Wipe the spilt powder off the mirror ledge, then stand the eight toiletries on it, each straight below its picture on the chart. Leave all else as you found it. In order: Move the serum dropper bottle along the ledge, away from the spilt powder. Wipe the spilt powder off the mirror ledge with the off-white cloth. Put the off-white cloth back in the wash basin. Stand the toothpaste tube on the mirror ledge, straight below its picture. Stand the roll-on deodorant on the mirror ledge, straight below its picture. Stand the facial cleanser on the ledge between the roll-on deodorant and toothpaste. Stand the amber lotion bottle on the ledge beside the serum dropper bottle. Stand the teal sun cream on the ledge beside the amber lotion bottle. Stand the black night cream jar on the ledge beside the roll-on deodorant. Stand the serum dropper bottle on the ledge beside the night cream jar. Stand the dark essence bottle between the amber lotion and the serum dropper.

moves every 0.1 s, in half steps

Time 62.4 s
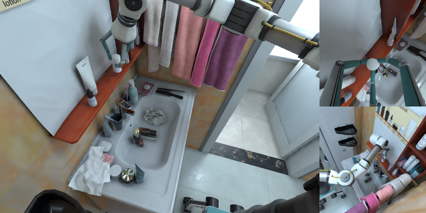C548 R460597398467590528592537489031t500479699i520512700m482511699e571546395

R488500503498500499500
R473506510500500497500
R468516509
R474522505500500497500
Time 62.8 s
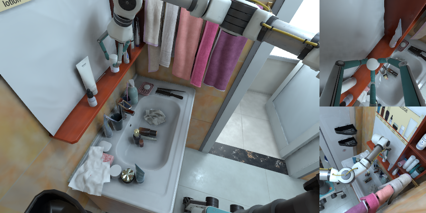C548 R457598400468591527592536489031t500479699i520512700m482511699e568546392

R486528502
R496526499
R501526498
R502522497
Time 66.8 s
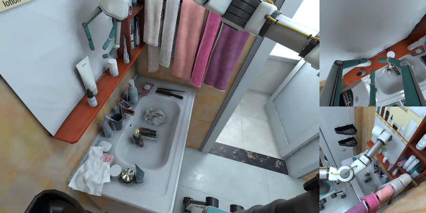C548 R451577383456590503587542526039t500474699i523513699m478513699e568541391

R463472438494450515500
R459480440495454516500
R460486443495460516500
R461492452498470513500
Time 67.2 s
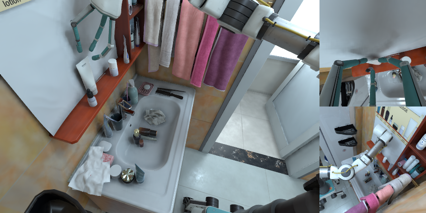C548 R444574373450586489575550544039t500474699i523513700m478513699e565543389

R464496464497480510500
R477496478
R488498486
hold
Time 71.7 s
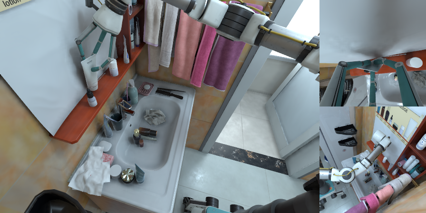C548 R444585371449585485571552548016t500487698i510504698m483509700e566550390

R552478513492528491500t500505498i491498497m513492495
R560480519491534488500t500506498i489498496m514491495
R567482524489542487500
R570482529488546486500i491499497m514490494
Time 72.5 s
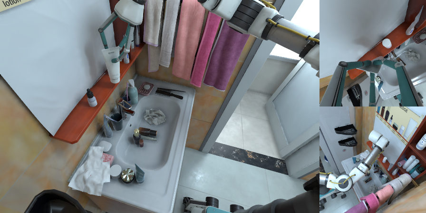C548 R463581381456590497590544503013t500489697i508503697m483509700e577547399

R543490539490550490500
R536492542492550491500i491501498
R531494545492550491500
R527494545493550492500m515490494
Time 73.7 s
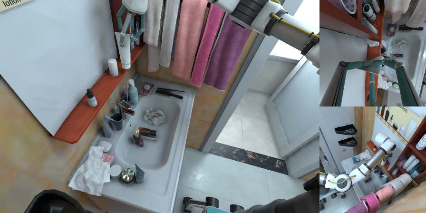C548 R469581409468593516567534434013t500489697i508503698m483509700e578542399

R487502535
Ri491499497m514491495
R499496504500504500500i491501497
Rm513490495
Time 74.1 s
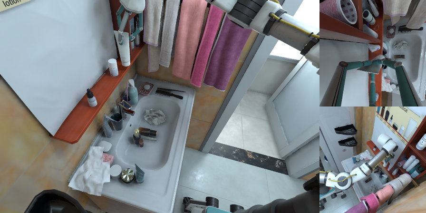C548 R468582413469593518563535431012t500489697i508501697m484509700e576541398

R502496497
Ri491501497
R500498497500500503500i491502497
R489500505496500505500
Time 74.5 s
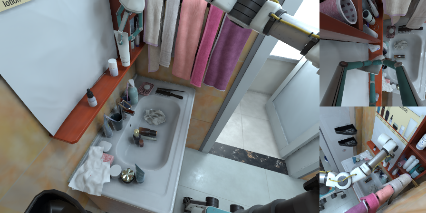C548 R467582413468593518563535430012t500489697i507502697m483508700e576541398

R475506511495500506500
R472514514494500505500i492501498m514490494
R476522509
R488526503498500503500i492502498
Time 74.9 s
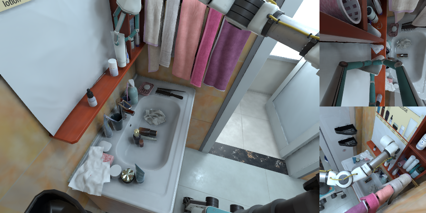C548 R463585415466593515562534429012t500489697i507502697m483508700e574542396

R497526500
R501524498m514490494
R502520497i493497497m516493494
hold
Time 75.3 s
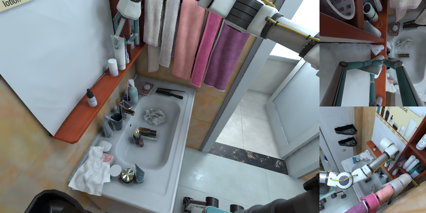C548 R462589415465593515561534429012t500489697i508501697m484509700e574545397

R502506497m515493495
R502500497t500500499i497502499m510495496
R502498497t500493502i506507502m502499499
Rt500488503i511511503m496502500
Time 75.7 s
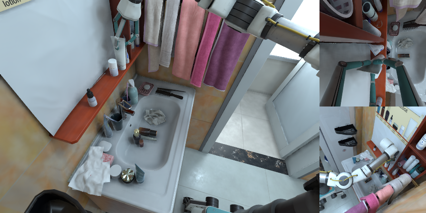C548 R462589415465593515561534429015t500487697i509501697m484509699e574545397

R502496497t500489502i511511503
R502494497i508507502m495502501
R502492494t500499500i503502500m498501500
R502492494
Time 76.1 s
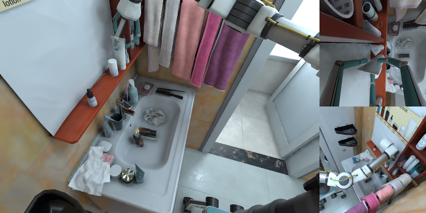C548 R462589415465593515561534429035t500476699i521512700m479511700e574545397

Ri499499500m501500500
R502494494
hold
R502492494
hold
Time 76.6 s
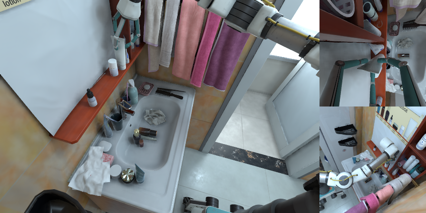C548 R462589415465593515561534429033t500477699i520512700m480511700e574545397

hold
hold
R502496497
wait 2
R513472492
R523448489
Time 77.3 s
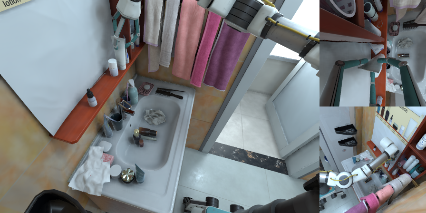C548 R462588415465593515561534429033t500477700i520512700m480511700e574544397

R529430487
R532430486t500498500i502501500m498501500
R537448487t500492500i507504500m493504500
R547474490498500499500t500487500i512507500m488507500
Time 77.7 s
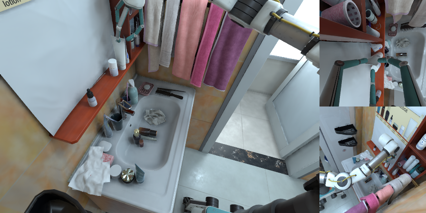C548 R467578413465593515561535429040t500473700i523513700m477513700e577541398

R565514493498498496500t500488500i511506500m489507500
R582552493498498493500t500493500
R586588491496496492500
R581614488495498489500
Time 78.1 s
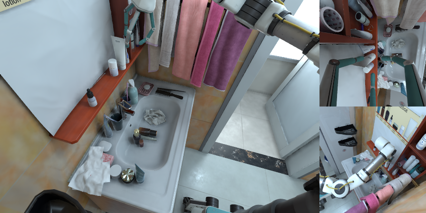C548 R478583412467593514563533429064t500461700i533519700m467520700e586545404

R567628483495496489500m499500500
R554636477495496489500
R541642475494496491500
R532644474494498491500e527550507
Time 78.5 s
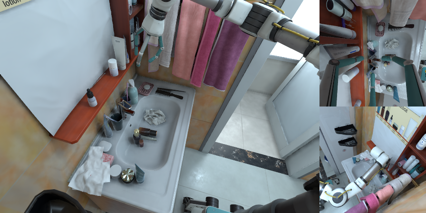C548 R486602410471595511565528430065t500461700i533519700m466520700e595554408

R523646472494498491500e516546502
R517646470497496490500
R512646469497496490500
R509646467497496490500
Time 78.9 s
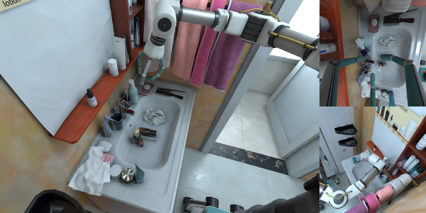C548 R490628405477597508568522430065t500461700i533519700m466520700e596561408

R508646469496498492500
R508648466496498492500
R509648464496496492500
R510646465
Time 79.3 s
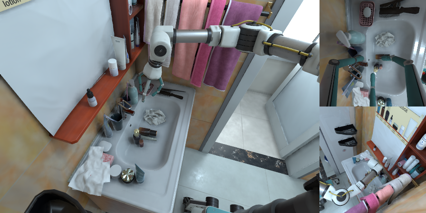C548 R491651401481598506570517431065t500461700i533519700m466520700e593570405

R513646465498496493500
R516646467498498493500
R518646466498498493500
R519644467496498495500
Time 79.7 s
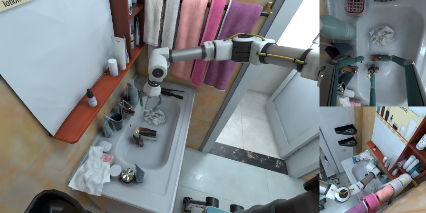C548 R493675396485599504572513432065t500461700i533519700m466520700e590579401

R518636469498498496500
R517624470
R513602475500498497500
R510578480
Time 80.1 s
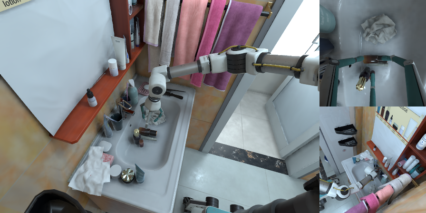C548 R496693392487599502573511432065t500461700i533519700m466520700e588588395

R505548486
hold
hold
hold
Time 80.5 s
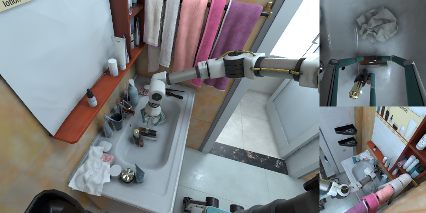C548 R496701390488599502573510432065t500461700i533519700m466520700e586591393

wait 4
R501494498
hold
hold
R496520499
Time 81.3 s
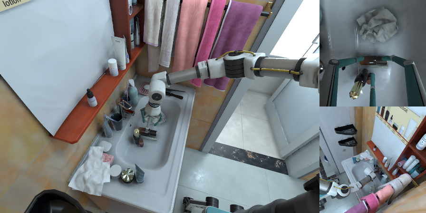C548 R496701390488599502573510432065t500461700i533519700m466520700e586591393

R493542500
R491562498500498500500
R491564498
R493558500
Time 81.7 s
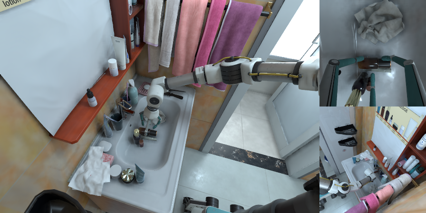C548 R494710390488599502573510433065t500461700i533519700m466520700e583595388

R497550498t500503500i497498500m503498500
R496532495t500505500i495497500m505497500
R497516490t500505500
Rt500501500i495497500m505497500
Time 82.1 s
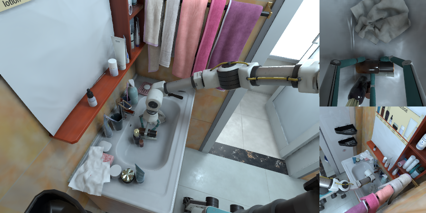C548 R494716390488599502574510433055t500466700i529516700m471517700e580599383

Rt500499500i495497500m505497500
R502498494i495497500m501500500
Ri494498500m500501500
Ri494498500
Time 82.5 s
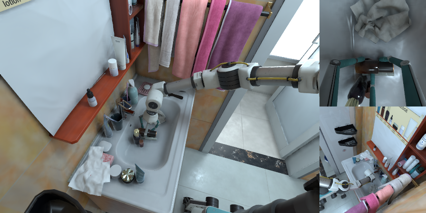C548 R494716389488599502574510433052t500464700i526514700m471516700e580599383

Ri493498499
Ri493497499
Ri493497499
hold
Ri493497499
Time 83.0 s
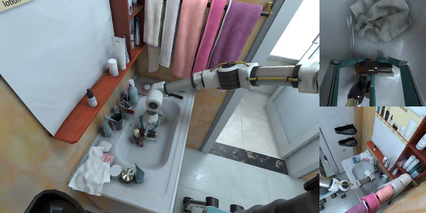C548 R494716389488599502574510433050t500464700i522511700m470517700e580599383

hold
Ri493498499m501500500
R502498497i493498499
Ri493498499
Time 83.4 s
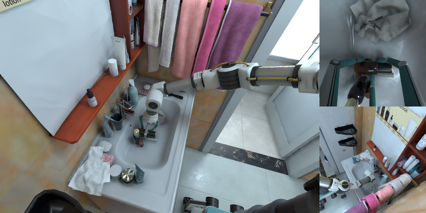C548 R494716389488599502574510433049t500464700i520510700m469517700e580599383

Ri493497499
Ri493497499
Ri492497499
hold
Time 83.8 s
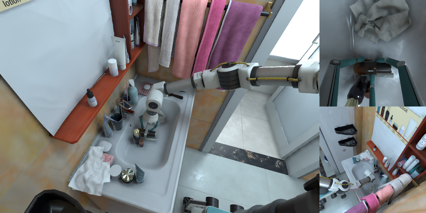C548 R494716389488599502574510433048t500464700i519508701m468516700e580599383

Ri492498499m502501500
Ri491497499
hold
Ri490497498m502501499
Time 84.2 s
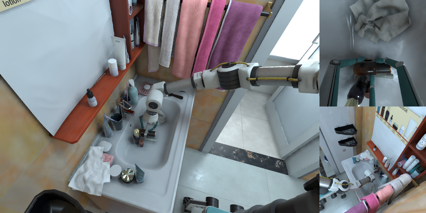C548 R494716389488599502574510433047t500464700i516506701m467517700e580599383

Ri490497498
Ri490497498m502501500
R502498497i490497498m501501500
Rm501501500
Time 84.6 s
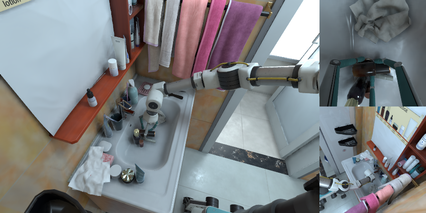C548 R494716389488599502574510433046t500464700i513504701m465518700e580599383

Ri491498499m502501500
Rt500502500i494499498
Rt500509498i486495494m512495498
Rt500515496i478490489m521490495
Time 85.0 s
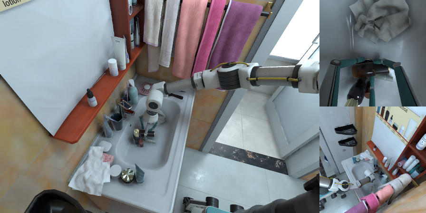C548 R494716389488599502574510433044t500466700i510503701m463519700e580599383

Rt500516496i474489488m526487494
hold
Rt500507499i476497492m528487494
Ri477499492
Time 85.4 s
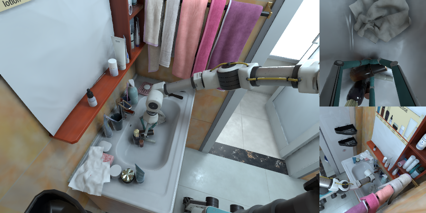C548 R494717389488599502574510433032t500481696i504490696m466517699e580599383

R504488498m527487493
R510460497
R515430496502496501500
R525404493507484508500
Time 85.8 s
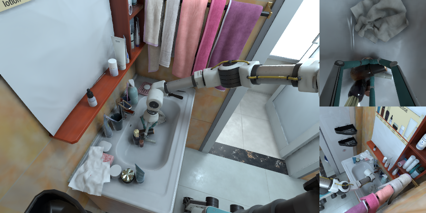C548 R495713389488599502574511433032t500481696i504490697m466517700e582597386

R532392486513472512500m527486493
R536394482518462513500
R537400477522458514500m526485493
R529408474522456514500
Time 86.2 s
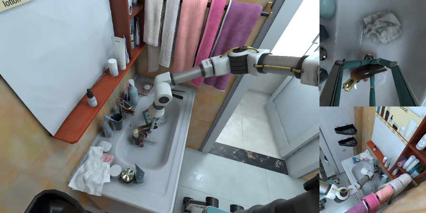C548 R498699388482598507581519445032t500481696i504490697m466518700e592588398

R523414472523454512500
R517420470525454513500i477500491
R510422470526456512500m526484493
R506426468527456510500
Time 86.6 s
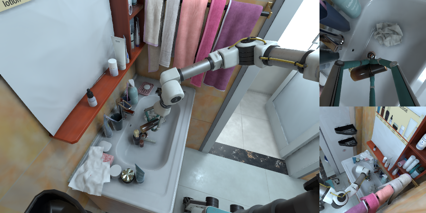C548 R501684384471594515591532473032t500481696i504490697m466518700e599581404

R501426468528458509500e508464516
R496430465530458510500i477501491e503468512
R493430465531460508500e498472509
R490434463531460508500e494476505
